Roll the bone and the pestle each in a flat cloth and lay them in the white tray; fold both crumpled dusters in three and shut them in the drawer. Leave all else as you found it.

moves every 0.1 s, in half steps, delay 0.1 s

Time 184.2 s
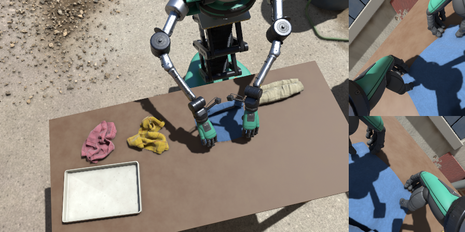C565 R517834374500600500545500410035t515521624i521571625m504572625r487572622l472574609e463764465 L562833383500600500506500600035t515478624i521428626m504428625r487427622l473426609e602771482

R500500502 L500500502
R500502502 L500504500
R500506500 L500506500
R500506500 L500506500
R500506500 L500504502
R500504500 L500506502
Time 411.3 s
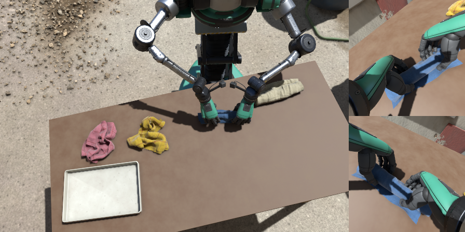C565 R527832402528595516516512402035t515520625i521572626m504569626r488567622l472566609e445751464 L551831401475595517518487598039t515483625i521428626m504429626r487432622l472430609e633787472

Ri500492499r500494500l500495500 Li500503499m500507499r500506500l500506500
Rt500504500m500492499r500494500l500495500 Lt500497500m500507499r500506499l500506500
Rt499504500i500493500m500492499r500494500l500495500 Lt500497500m500507499r500507499l500506500
Ri500498500m500492499r500493499l500495500 Lm500507499r500507499l500506500
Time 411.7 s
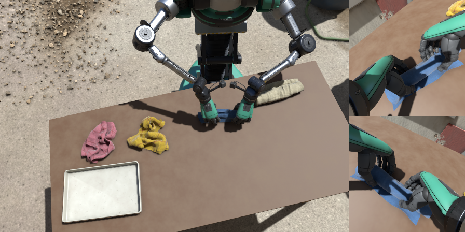C565 R528832402528595516516512402035t516516625i521567626m504564627r487562622l472560609e445751464 L551831401475595517518487598040t515488624i521431626m504434626r487437622l472437609e633787472

Rt500514498i499495498m501495497r500496499l501500500 Lm500507499r501507499l501506500
Rt501523496i499490497m501493496r500496499 Lm500508499r501507499l501506500
Rt501529494i499487496m501491496 Lt499491500i500502500m500504498r501501499l500497500
Rt501528494r501495498 Lt500482498i500506499m500505497
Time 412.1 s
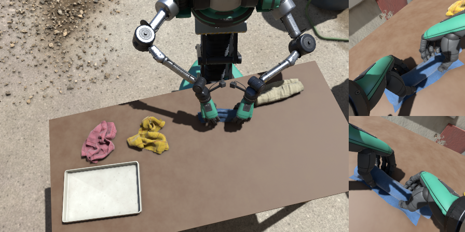C565 R527832402528595516516512402033t516515625i521565626m504562626r487559623l473557609e445751464 L551831401475595517518487598041t516491624i521432625m504437627r487441623l473444610e633787472

Lt500473496i500510498m501508496r500501499
Lt501472495i500510497r500505498l500499500
R500502502 L500500500m501510496r500505498
Rl499499500 L500502500l500501500
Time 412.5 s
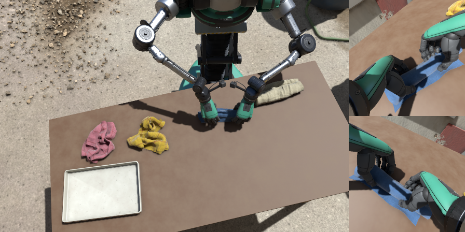C565 R527832402528595516516512402033t517516625i521565626m504562627r487559622l473558609e445751464 L551831401475595517518487598038t516488624i521434625m504436627r487439623l472440610e633787472

L500502502
R500504502
hold
L500502500
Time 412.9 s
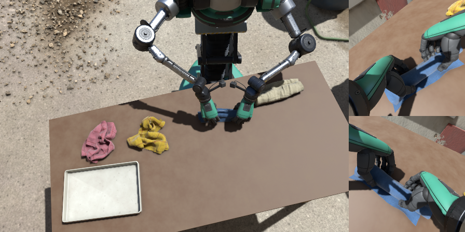C565 R527832402528595516516512402033t517516625i521565626m504562627r487559622l472557609e445751464 L551831401475595517518487598038t516488624i521434625m504436627r487439622l472441609e633788473

hold
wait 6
R498504502494500502500 L500502502494500498500
R498504506486500502500 L500502506486500498500
R498504510474500500500 L500502510474500500500
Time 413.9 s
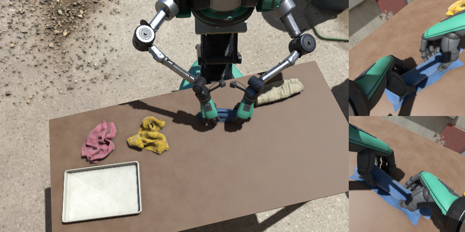C565 R527832402528595515516511402033t517516625i521565626m504562627r487558622l472557609e445751464 L551831401475596516518489598037t516488624i521434625m504436627r487439622l472441609e633788473

R500504512466502500500 L500502512466500500500
R500504514460500500500 L500500514462500500500
R500504514458500500500e476544522 L500502514460500500500
R500504512458500498500e478548524 L500502514458500502500
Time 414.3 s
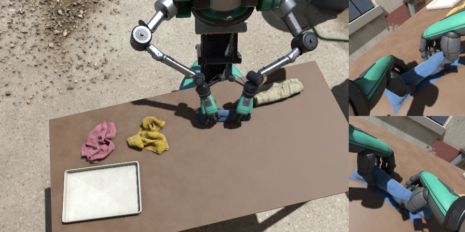C565 R527832404527596495516490402032t517516625i521565626m504562627r487558622l472557609e440756468 L551831402476597495518510598037t516487624i521434625m504436627r487439622l472441609e638790478

R500504512456502498500e482552524 L500502512458500502500
R500504510456502498500 L500502512458498500500
R500504510458500500500 L498504512460498500500e508528540
R500504508462500500500 L498502510464500500500
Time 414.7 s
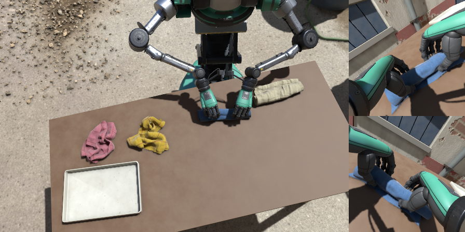C565 R527831406527590467516462409032t517516625i521566626m504562627r487558622l472557609e436765473 L551830404475591467518538591037t516487624i521434625m504436626r487439622l472441609e641795487

R500502506466500498500 L500502508468500500500
R500500504474500498500 L500502506476500500500
R500500504482500498500 L500500506484500500500m500510496
Rm500490496 L500502502492500500500
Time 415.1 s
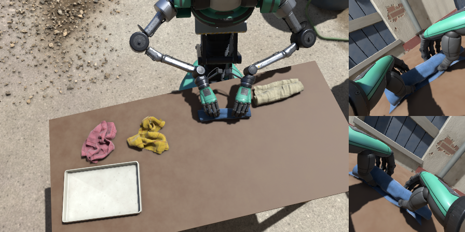C565 R527831407527581448516443419032t517516625i521565626m504562627r487558622l472557609e436772476 L551830405475582448517557580037t516487624i521434625m504436626r487439622l472441609e642800493

L500502500
R500498498498500500500
hold
Rt500528494
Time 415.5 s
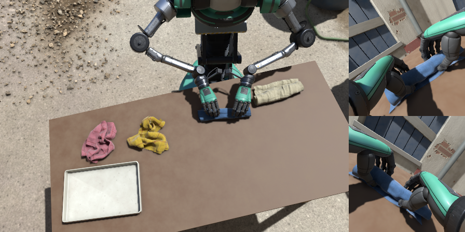C565 R527831407527579445516440422032t517516625i521565626m504562627r487558622l472557609e436773476 L551829405475580445518560578037t516487624i521434625m504437626r487439622l472441609e642801494

hold
Ri500487496
R500500498
hold
Rt499522496i500490497m501492497r500497499
Rt499524495i500489497m501491497
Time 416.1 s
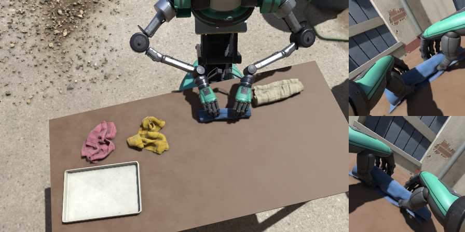C565 R527831407527579445516440422032t517516625i521565626m504562627r487558622l472557609e436773476 L551829405475580445518560578037t516487624i521434625m504437626r487440622l472441609e642801494

Rt499522496i500490497m501492497
Rt498517497i500493498m500493497
Rr501498499 Lm500510497r501503499
R500498500t498511499i500500499m500501499r500505500l499507502 L498500500t500481497i499503499m500502498r501496500l499493501
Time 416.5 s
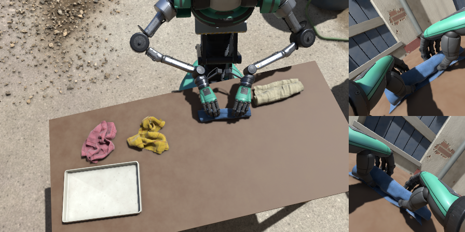C565 R527831407527579445516440422032t517516625i521565626m504562627r487558622l472557609e436773476 L552829405475580445517560578037t517487624i521434625m504437626r487440622l472441609e642801494

R500496500t498500499i500512500m500512499r500512501l498518502 L498498500t499495500i500490501m500488500r500483500l497482502
R500496500t498493500i500519500m500516499r500523500l500525501 L498496502t498505500i500482500m500480499r500478500l501478501
R500494500502502500500t499489500i500518500m500519499l501518499 L500492502t498509500i500483500m500483499r500484500l502480499
R500494502504500500500l501513498 L502492502504500500500m500487499r500489499l501488498
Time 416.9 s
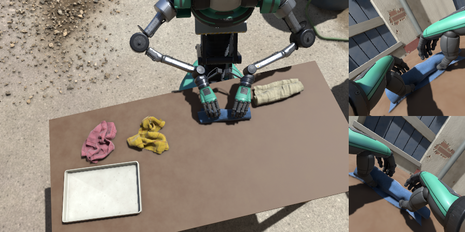C565 R527830407527579445516440422048t515514625i521579626m504575626r487575623l471579611e435773476 L551829406475580445517560578051t515487624i521420626m504422626r487421622l471420611e642801494

R502494502506500500500t500497500r500507499l501507498 L500494500506500500500i500497500m500495499r500494499l501494498
R500496500510500500500 L500496498510500500500t500501500
R500496498516500500500e500478492 L500496498516500500500
R500496496524500500500 L500496496524500500500
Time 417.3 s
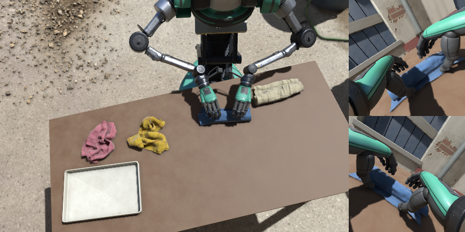C565 R527829407527582449516444418062t515508625i521585625m504585625r487585622l472588609e435772476 L551828406475583449517555581064t515493624i521414625m504414625r487413621l473412609e642800493

R500498494530500500500 L500496494530500500500
R500500492536500500500 L500500492536500500500
R500502492540500502500 L500500492538500500500
R500502492540500502500e514452478 L500502490540500500500e492468458
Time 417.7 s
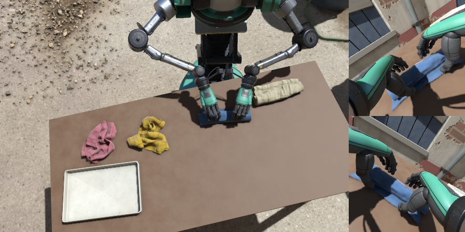C565 R527830406528591468515463408062t515508625i521585625m504585625r487586622l472588609e435766474 L551828405475592468517536592064t515493624i521414626m504414625r487413621l473411609e642795487

R498504492540500500500e516450478 L500502490540500500500
R500504490540500500500 L502504490540500500500
R500506490540500500500 L500506492540502500500
R500506494536500500500 L500506494536502500500
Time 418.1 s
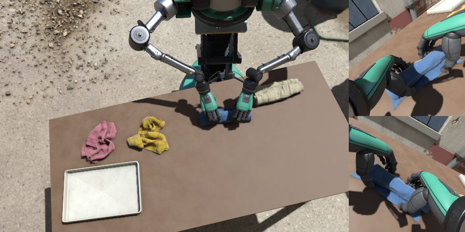C565 R527831405527596494516490402062t515508625i521585625m504585625r487586622l472588609e439757469 L551830404476597494517510598064t515493624i521414626m504414625r487413621l473411609e639790480

R498506498532500500500 L500504496532500500500
R498504500526500500500 L500504498524500500500
R500500500518500500500 L500502498518500500500
R500500500
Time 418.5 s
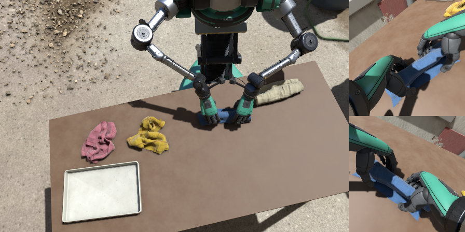C565 R527832405528595514516510402062t515508625i522586625m504585625r487586622l472588609e443751466 L551831404475596514518490598064t515493624i521414625m504414625r487413621l473411609e635788474

hold
Ri499499500
hold
R500502502502500500500
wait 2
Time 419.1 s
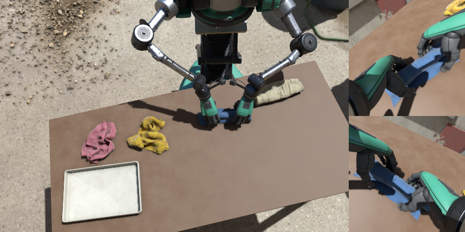C565 R527832405528595516516512402062t515508625i521586625m504585625r487586622l472588609e444751465 L551831404475595517518487598064t515493624i521414625m504414625r487413621l473411609e634787474

Rm500501500
Ri501499500
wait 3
R500500500t500504500i500494500m500495500r500495500l501494500 L500500498t500494500i500505500m500505500r500505500l500506500
R500500498 L500500496
R500500496m500495500r500495500l500495500 L500500494t500494500i500505500m500505500r500505500l500505500
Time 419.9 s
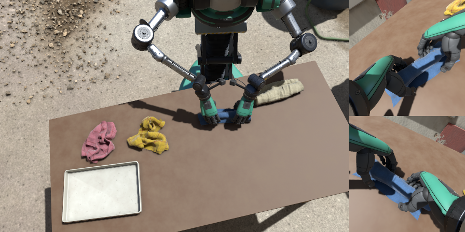C565 R527832405528595516516512402058t515510625i522583625m504583625r487583621l473584609e444751465 L551831404476595517518487598059t515490624i521416625m504416625r487416621l473415609e634787474

R500500494t500504500i499495500m500495500r500495500l500495500 L500500494t500496500i500505500m500505500r500505500l500505500
R500500494i499495500m500495500r500495500l500495500 L500500496t500496500i500505500m500505500r500505500l500505500
R500500494t500503500i500495500m500495500r500495500l500495500 L500500496t500496500i500505500m500505500r500505500l500505500
Rt500504500i500495500m500495500r500495500l500495500 Lt500496500i500505500m500505500r500505500l500505500
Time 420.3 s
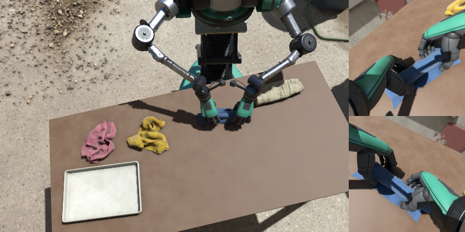C565 R527832404528595517516513402048t515514625i521578625m504577625r487577622l473578609e444751465 L551831403476595517518487598048t515484624i521422626m504422625r487422621l473422609e634787473

R500502500t500504500i500495500m500495500r500495500l500495500 L500500498t500496500i500505500m500505500r500505500l500505500
Rt500505500i500495500m500495500r500495500l500495500 Lt500496500i500506500m500505500r500505500l500505500
Rt500505500i500495500m500495500r500495500l500495500 L500502502t500496500i500506500m500505500r500505500l500505500
R500500500t500505500i500494500m500495500r500495500l500495500 L500502502i500506500m500505500r500505500l500505500
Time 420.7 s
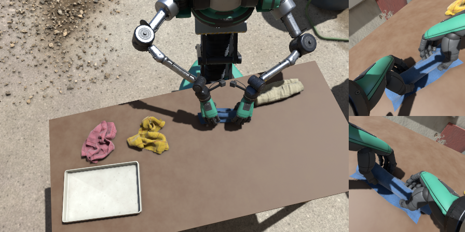C565 R527832404528595517516512402038t515519625i521573626m504571625r487571622l473572609e445751465 L551831402475595517518487598040t515482624i521426626m504427625r487428621l473428609e633787473

Rt500506500i500494500m500495500r500495500l500495500 Lt500495500i500507500m500505500r500505500l500505500
Rt500507500i500493500m500494500r500495500l500495500 Lt500499500i500508500m500506500r500505500l500505500
Rt500503499i500492499m500494499r500495500l500495500 Li500503499r500505500l500505500
Ri500497499m500493499r500494500l500495500 Lm500506499r500505500l500505500
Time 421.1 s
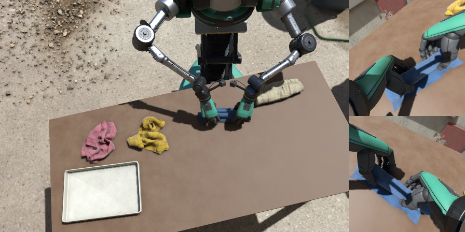C565 R527832404528595516516512402035t515519626i521570626m504568626r487565622l472565609e445751465 L551831402475595517518488598039t515485625i521430627m504431626r487433622l473434609e634787473

Rm500493499r500494500l500495500 Lm500507499r500505500l500505500
Rm500494499r500494500l500495500 Lr500506500l500505500
Rt500512498i499495499m500498498r500498499l500501500 Lt500492499i500502500m500502499r500502499l500497500
Rt501520496i499491498m500496497 Lt501484498i500506499m500503498l500496500
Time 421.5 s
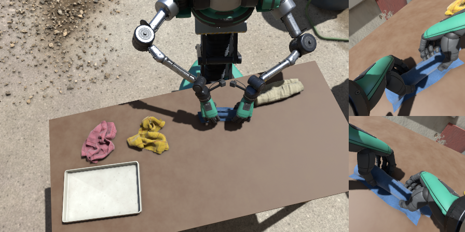C565 R527832404528595516516512402035t515516625i521568625m504564626r487561623l472559609e445751465 L551831402475595517518488598040t515487625i521431625m504433626r487437623l473440609e634788473

R498502502t501527494i499488497m500494497 Lt501476496i499510498m500506498r501502499
R498502502494500500500r501495498 L500500502496500500500t501474495i499511497m500507498
R498502504488500500500r501496498e494498504 L500500504488500500500i499512497
R500500508480500500500 L500500506480498500500t501474495l500501500
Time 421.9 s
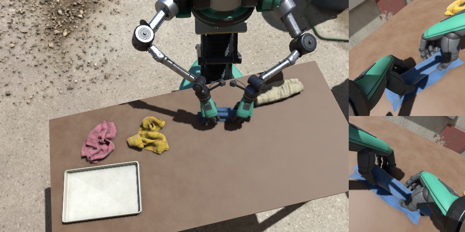C565 R527832404528595514516510402034t516518625i521569626m504565625r487562622l472562609e444752465 L551831403475596515518489598038t515484625i521431626m504432626r488435622l473436609e634788473

R500500510472500502500 L502500510472498500500r500504499
R500500512468500500500r500497499 L500500512468500500500m500508498
R500500514466502500500 L500500512466500500500
R500502512464502500500 L500502512464500500500m500508497
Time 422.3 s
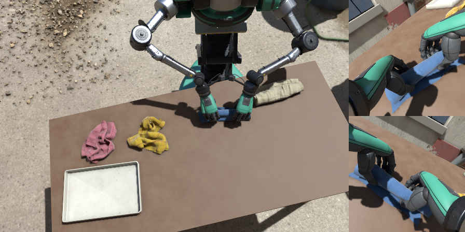C565 R527832405527596496516491402034t516519625i520569626m504566625r487562622l472562609e441754467 L551831404475597496518509598037t515484625i521431626m504433626r487435622l473437609e638790478

R500502512462500500500 L500502512464500500500i500513497l500501500e518516534
R500502512464500498500 L500502512464500500500e516518534
R500502512466500498500 L500504512466500500500r501505498e512520534
R500502510468500498500 L500504512470500500500
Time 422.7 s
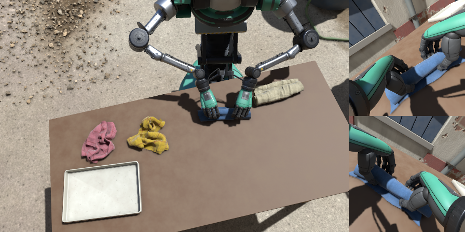C565 R527832407527592472516467407034t516519625i520569626m504566625r487562622l472562609e437763472 L551831405475593472518533593037t516484625i521431626m504433626r487435622l472438609e641793484

R500502508472500500500 L500504510474500500500
R500500506478500500500 L500504506478500502500r500504499
R502500504484500498500e500512504 L500504504484500500500t501474494
R502500502
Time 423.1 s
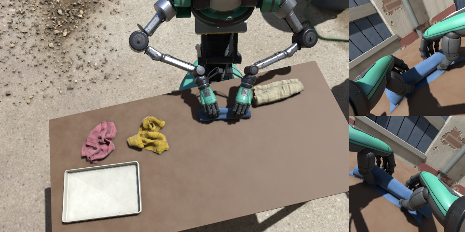C565 R527832408527586457516452414034t516519625i520569626m504566625r487562622l472562609e436769475 L551831406475586457518548586037t516484625i521431626m503433626r487435622l473438609e642797490

L498504500498498500500
hold
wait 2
Rt501523495i500488497m501494498r501498499l500501500 L500502498t501476495i500512497m501507498r500503499l500499500
R500498500t500515497i500494498m501499499r500503500l500505500 Lt500483497i500506498m501502498r500499499l500494500
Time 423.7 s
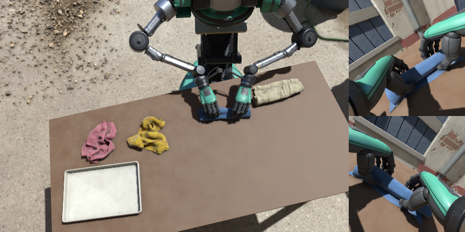C565 R527832408527585455516450415033t516519625i520569626m503566625r487562622l472562609e436770475 L551831407475586455517550585037t516484625i521431626m503433626r487435622l473438609e642798492

Rt499506499i501501499m500505499r500508500l500510500 L500500498t499493499i500499499m500496499r500493499l500490500
R500496498t499502500i501503500m500506500r500510500l500510500 Lt499497500i500496500m500494500r500491499l500488500
Rm500506500l500508500 L498498500t499497500m500495500r500492500
R500496500i500501500m500503500 L498496500r500496500
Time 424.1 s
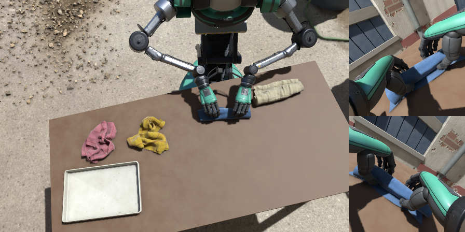C565 R527832408528585455516450415036t515520624i521572625m504570625r487570622l472571609e436770475 L552831406475586455517550585039t516482624i521427625m504429625r487429621l472428609e642798492

Rm500501500 Lt499498500
hold
hold
Lt500498499i499500499
